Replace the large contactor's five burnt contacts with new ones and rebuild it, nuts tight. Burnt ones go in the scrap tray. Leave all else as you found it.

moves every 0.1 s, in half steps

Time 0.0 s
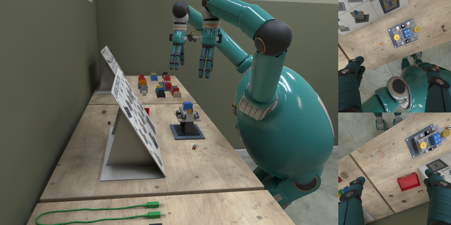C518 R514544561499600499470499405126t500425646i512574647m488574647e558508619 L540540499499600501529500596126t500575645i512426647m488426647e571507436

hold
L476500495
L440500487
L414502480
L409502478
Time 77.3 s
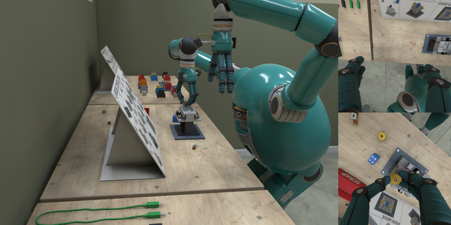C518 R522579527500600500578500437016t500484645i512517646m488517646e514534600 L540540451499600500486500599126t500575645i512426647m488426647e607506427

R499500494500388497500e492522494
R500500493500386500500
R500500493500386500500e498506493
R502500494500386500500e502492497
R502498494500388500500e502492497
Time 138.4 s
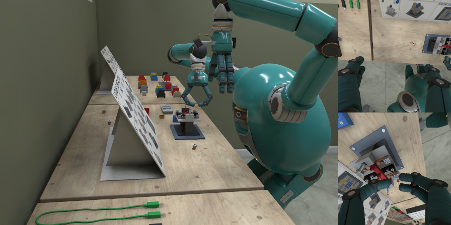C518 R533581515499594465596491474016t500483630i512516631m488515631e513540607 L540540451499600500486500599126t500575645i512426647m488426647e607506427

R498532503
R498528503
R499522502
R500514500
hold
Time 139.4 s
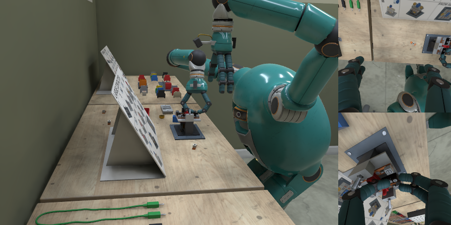C518 R532588516499594465596491474014t500484630i512515631m488515631e512544608 L540540451499600500486500599126t500575645i512426647m488426647e607506427

Ri500495500m500495500
Rt500504500i500495500m500495500
Rt500499500i500500499m500495500
Ri500500499m500495500
Rt500501499i500498499m500500499
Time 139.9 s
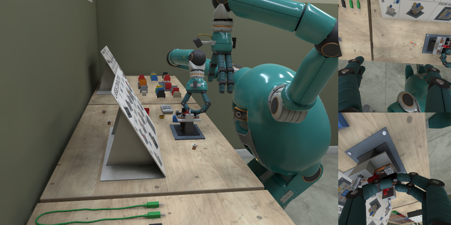C518 R532588516499594465596491474005t500487630i512512631m488507631e512544608 L540540451499600500486500599126t500575645i512426647m488426647e607506427

Rt500503498i500496499m500500499
hold
Ri500497499
R500498500
R500492500
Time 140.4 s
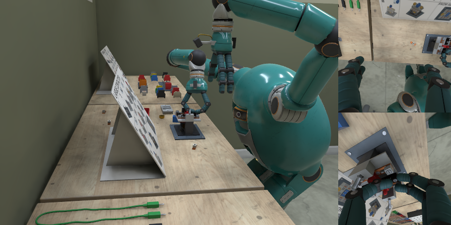C518 R532588516499594465596491474005t500488630i512512631m488507630e512544608 L540540451499600500486500599126t500575645i512426647m488426647e607506427

R500486500t500502499
R500480500
R500476500
R498470499
R500474500
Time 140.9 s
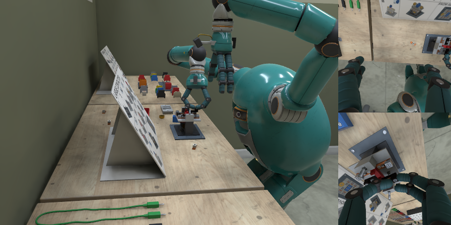C518 R532583516499594465596491474005t500488630i512512631m488507630e513541607 L540540451499600500486500599126t500575645i512426647m488426647e607506427

hold
hold
R500500500
hold
R493490502501504498500i500496498
R480470510503508500500e508478509
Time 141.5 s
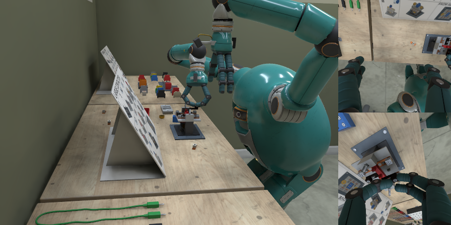C518 R532580516499594465596491473005t500488630i512512631m488507630e513540607 L540540451499600500486500599126t500575645i512426647m488426647e607506427

R457462523504518498500
R432470536507528498500t500503499
R413478545507532498500m500499500
R409480547508534499500i500496498
R409486547508536499500e509492527
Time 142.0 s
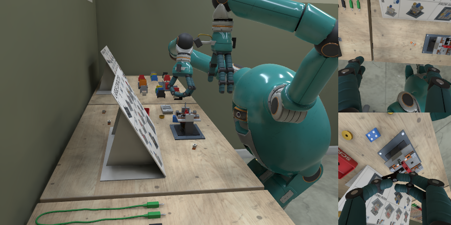C518 R514573526493596471586491450004t500488630i512512631m488506630e516536615 L540540451499600500486500599126t500575645i512426647m488426647e607506427

R409492547507536500500t500503498e509492524
R408504548507536500500e506502525
R408516548504536501500e503510520
R412528546504536501500i500495497m500500499e502510517
R416538544505536504500
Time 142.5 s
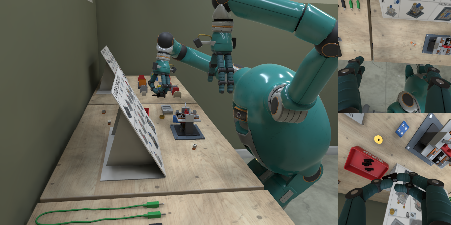C518 R489575539486597480565494424004t500488630i512512631m488506630e517537620 L540540451499600500486500599126t500575645i512426647m488426647e607506427

R417546543505536504500
R419550544503536502500
R421550541502534504500
R425548539502534507500
R440544532502528504500
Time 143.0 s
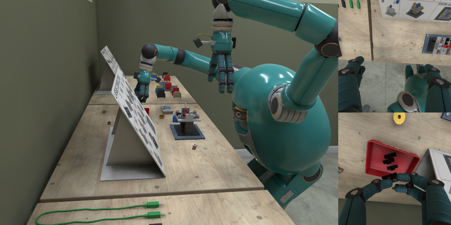C518 R467588551478597489537498407004t500488630i512512631m488506629e516543622 L540540451499600500486500599126t500575645i512426647m488426647e607506427

R461536521500518503500
R480524510500510503500
R493510502
hold
hold
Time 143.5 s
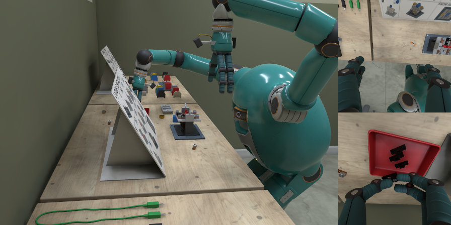C518 R462593554476597491528498404004t500488630i512512631m488506629e515546622 L540540451499600500486500599126t500575645i512426647m488426647e607506427

R500498500
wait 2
R500500500
R500504500
R500520500
R503538500e499512504
R503548500500502500500e499512504
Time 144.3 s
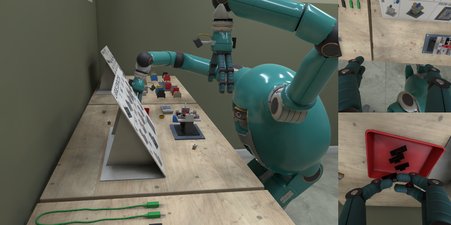C518 R462597554476597491528498404004t500488630i512512631m488506629e515548622 L540540451499600500486500599126t500575645i512426647m488426647e607506427

R503544500
R501528498
hold
hold
hold
Rt500502499i500497499
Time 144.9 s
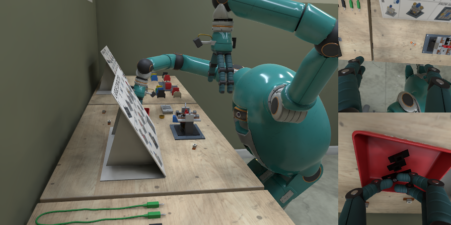C518 R462604553475597492527498404004t500488630i512512631m488506629e515550623 L540540451499600500486500599126t500575645i512426647m488426647e607506427

R500500500500498500500t500499500i500499500
R500498500t500498500i500502500m500502500
R500494500500500500500t500497500i500503500m500503500
R500478500500502500500t500495500i500505500m500507501
R501462506t500497500i500503500m500507501
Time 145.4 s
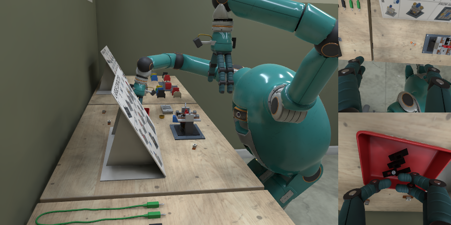C518 R462600553475597491527498404011t500484630i512515631m488510629e515549623 L540540451499600500486500599126t500575645i512426647m488426647e607506427

R505454529m500506501
R511454558m500504501
R516458582t500500499
R518464596
R518468599e549484575
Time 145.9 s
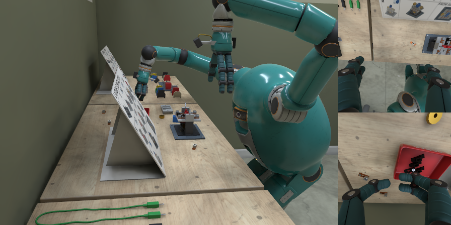C518 R465589573475596491527498404015t500483629i512516631m488515630e522545636 L540540451499600500486500599126t500575645i512426647m488426647e607506427

R519466600e552482570
R519464600e554484564
R519466600
R517468600
R518466602
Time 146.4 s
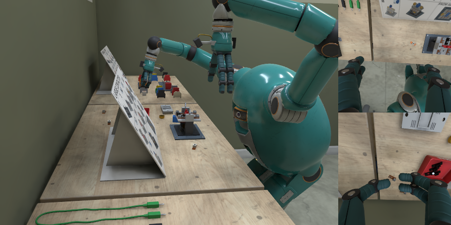C518 R471580600475596491527498404015t500483629i512516631m488515631e537541653 L540540451499600500486500599126t500575645i512426647m488426647e607506427

R519466600
R518466599
R518466599
R517468593
R511480558
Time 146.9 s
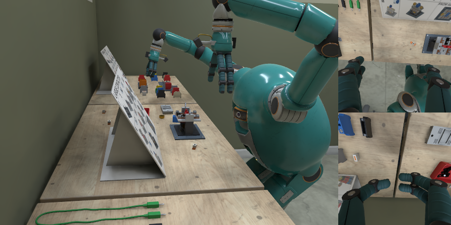C518 R476571626475596491527498404015t500483629i512516631m488515631e552540664 L540540451499600500486500599126t500575645i512426647m488426647e607506427

R504494521
hold
hold
R498500499 B500500501
B503504508
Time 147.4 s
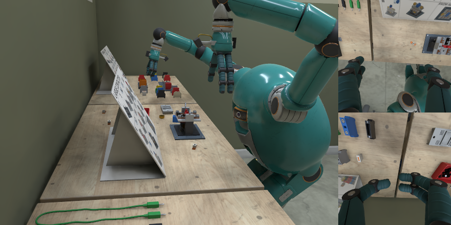C518 R476571626475596491528498404015t500483629i512516631m488515631e553540664 L540540451499600500485500599126t500575645i512426647m488426647e607506427

B508512523
B512521539
R497500490501500498500 B516527551
B518531558
B518532559
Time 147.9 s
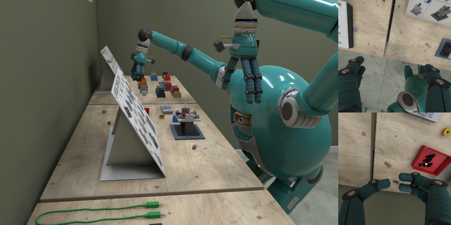C518 R458571586478597487543498410015t500483629i512516631m488515631e530540640 L551540424499600500469500595126t500575645i512426647m488426647e619506413

B516530555
R502498501 B514525547
B510517534
B505508518
hold
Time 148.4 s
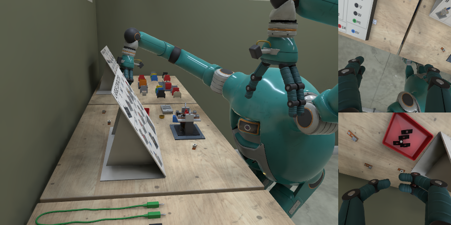C518 R450571553479597485555499416015t500483629i512516631m488515631e512540612 L563541405499600500457499590126t500575645i512426647m488426647e634506402

hold
hold
hold
hold
hold
hold
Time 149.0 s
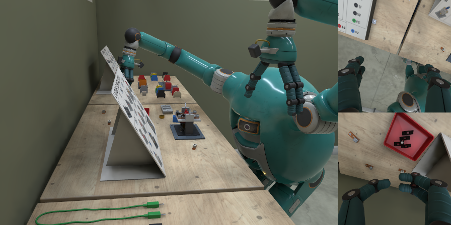C518 R450571555479597485554498416015t500483629i512516631m488515631e512540613 L563540406499600500457500590126t500575645i512426647m488426647e634506402

R498508513493542490500
R496518525487584478500
R496522532486602472500
R496522532486604472500
R495520529489604474500
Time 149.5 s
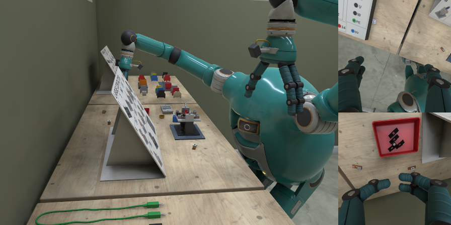C518 R449575561488598486487484402015t500483629i512516631m488515631e512541613 L563540406499600500457500590126t500575645i512426647m488426647e634506402

R495520529492604474500
R497520528495604474500
R495520529498604473500e496498495
R495520529501604476500
R495518529504604475500
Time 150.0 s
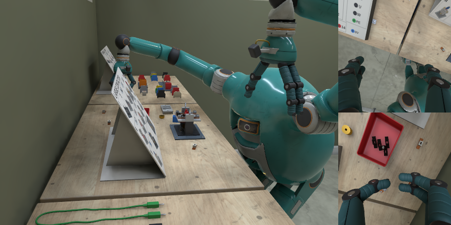C518 R448581568500599487410494457015t500483629i512516631m488515631e511542612 L563540406499600500457500590126t500575645i512426647m488426647e634506402

R495522529507604475500
R495522529508604476500
R495520529513604477500
R495520529514604478500
R495520529517604478500e488502489
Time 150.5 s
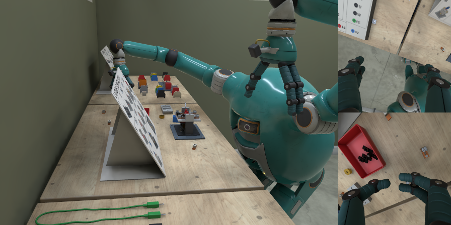C518 R447586576512599490415516550015t500483629i512516631m488515631e508544610 L563540406499600500457500590126t500575645i512426647m488426647e634506402

R497520530518604476500e490500487
R495520529521602479500e488502486
R495522529524602478500
R495522529526602479500
R495522529529600479500
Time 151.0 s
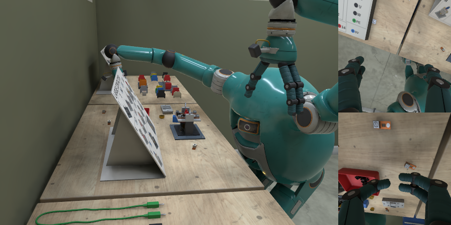C518 R447592585525597491496510599015t500483629i512516631m488515631e505545607 L563540406499600500457500590126t500575645i512426647m488426647e634506402

R495522526533600480500
R495524524533594480500
R497526518525570487500
R500526510516542492500
R500516503507518498500
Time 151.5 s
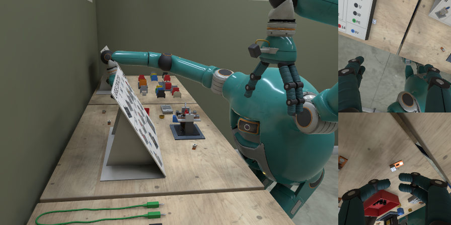C518 R446599590533594492562484576015t500483629i512516631m488515631e501549602 L563540406499600500457500590126t500575645i512426647m488426647e634506402

hold
hold
hold
hold
R500514500500498500500
R502528501e500502503
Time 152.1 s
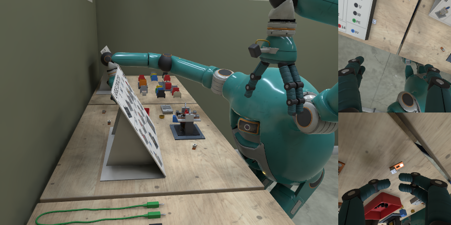C518 R446601590533594492563483576015t500483629i512516631m488515631e501549602 L563540406499600500457500590126t500575645i512426647m488426647e634506402

R502534501500496500500e500502503
R502528501
R500522500
R500514500
hold
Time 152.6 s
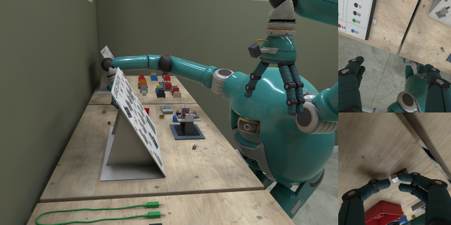C518 R446607590533594493562484577015t500483629i512516631m488515631e501550603 L563540406499600500457500590126t500575645i512426647m488426647e634506402

R500502500
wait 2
Rt500504500i500495499m500496500
Rt500505500i500494499m500495500
Rm500495500
Rt500504500i500495500m500495500
Rt500499500i500501500m500495500
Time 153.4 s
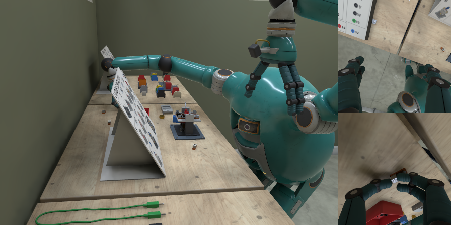C518 R446607590533594493562484576007t500487630i512512631m488510631e501550603 L563540406499600500457500590126t500575645i512426647m488426647e634506402

Rm500495500
Rt500500499i500498499m500500499
Rt500503499i500496499m500500499
Rt500504498i500495498m500500498
Rm500499499
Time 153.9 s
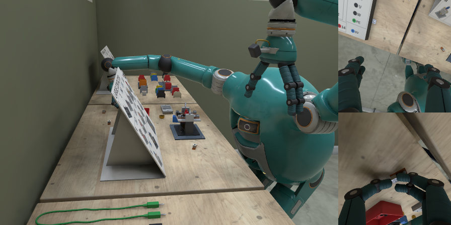C518 R446607590533594493562484576005t500487629i512512631m488507629e501550603 L563540406499600500457500590126t500575645i512426647m488426647e634506402

hold
R500492500
R500482500
R500472500
R500470500
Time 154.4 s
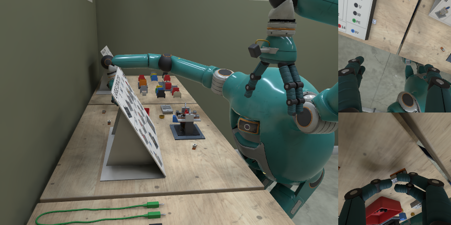C518 R446603590533594493562484577005t500487629i512512631m488506629e501549603 L563540406499600500457500590126t500575645i512426647m488426647e634506402

R500480500
hold
hold
R500500500
R502496497500498500500
R522478481498484503500
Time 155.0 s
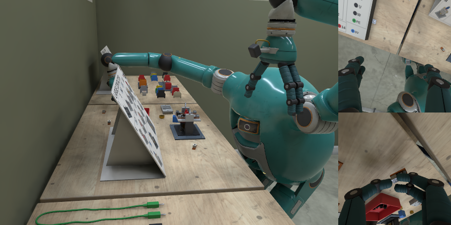C518 R447601589533594493561484578005t500487629i512512631m488506629e501549603 L563540406499600500457500590126t500575645i512426647m488426647e634506402

R545458464496470509500
R563446450496460512500
R569444442496454512500
R570444440496452512500
R572444439496452512500
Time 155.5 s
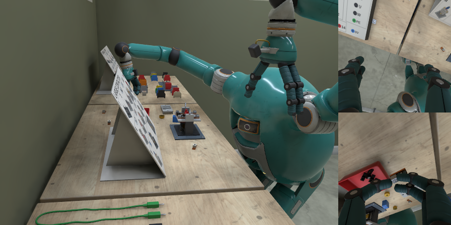C518 R464586575523597502527492596005t500487629i512512631m488506629e512542614 L563540406499600500457500590126t500575645i512426647m488426647e634506402

R574444438497452510500
R574448438500450507500
R576456437500450507500
R578464434501450506500
R582474432504452505500e489482482
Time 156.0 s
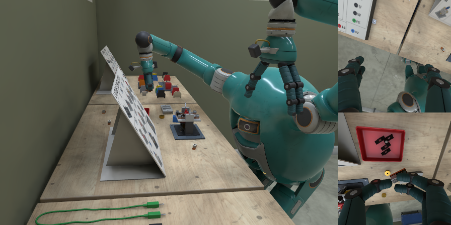C518 R484575558511599511482491598005t500487629i512512631m488506629e514539615 L563540406499600500457500590126t500575645i512426647m488426647e634506402

R583484430504452505500
R583492430505450504500
R583498430506450502500
R582500429508452503500
R583500427509452502500e462466421
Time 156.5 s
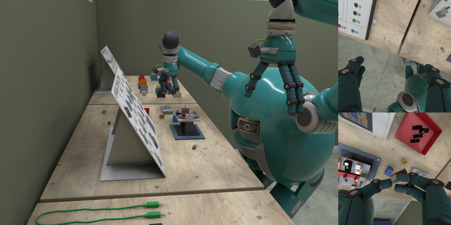C518 R507573540499598520441483579005t500487629i512512631m488506629e506534603 L563540406499600500457500590126t500575645i512426647m488426647e634506402

R584500428510452500500e473446409
R585500431510452500500e481440400
R583500430511452498500e481448386
R579506432512454497500e485460374
R564522446512458497500e491476386
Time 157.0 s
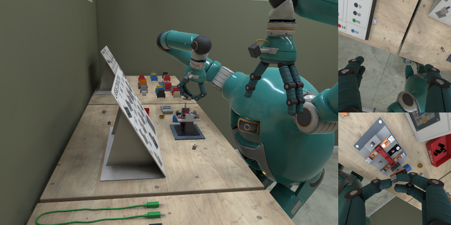C518 R528574521488595528413476543005t500487629i512512631m488506629e500520574 L563540406499600500457500590126t500575645i512426647m488426647e634506402

R546536462511464498500
R523538480507478498500
R506530495
R500516500498498499500
hold
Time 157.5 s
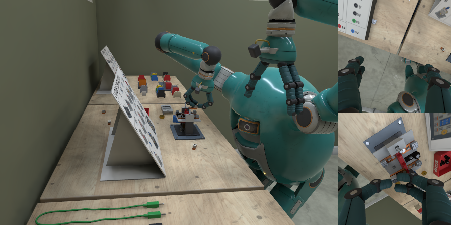C518 R533581518484594531408475529005t500487629i512512631m488506629e498521560 L563540406499600500457500590126t500575645i512426647m488426647e634506402

hold
hold
hold
R500508500
R503516500503502500500
R504520501
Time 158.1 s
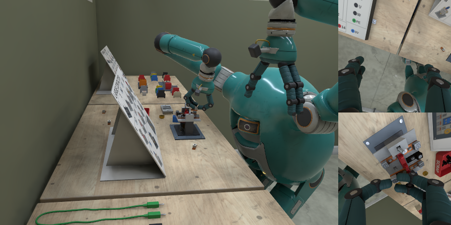C518 R533584518485594532408475530005t500487629i512512631m488506629e498521560 L563540406499600500457500590126t500575645i512426647m488426647e634506402

R504520501
R503518500502500501500
R503514500
R501512498
R500510500
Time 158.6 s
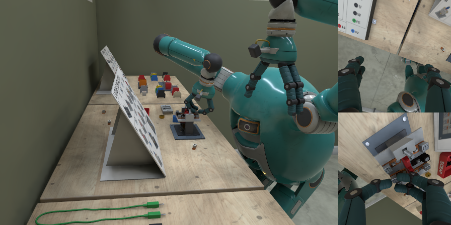C518 R534588517484593533408474530005t500487629i512512631m488506629e497523557 L563540406499600500457500590126t500575645i512426647m488426647e634506402

R500506500
hold
hold
R500500500t500502499i500497498
Rt500501500i500499500
Rt500499500i500501500m500501500
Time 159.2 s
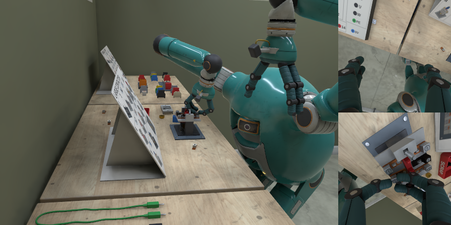C518 R534588517484593532408474530005t500487630i512512631m488506629e497523557 L563540406499600500457500590126t500575645i512426647m488426647e634506402

Rt500498500i500502500m500502500
Rt500496500i500504500m500504500
Rt500498500i500503500m500507501
hold
hold
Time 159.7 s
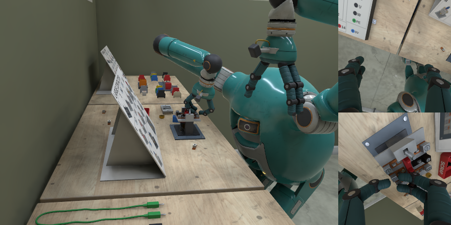C518 R534588517484593532408474530012t500484630i512515631m488512630e497523557 L563540406499600500457500590126t500575645i512426647m488426647e634506402

Rm500503501
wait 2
Ri500500499
hold
R500498500t500499500m500501500
R500480500
R497460500501500498500
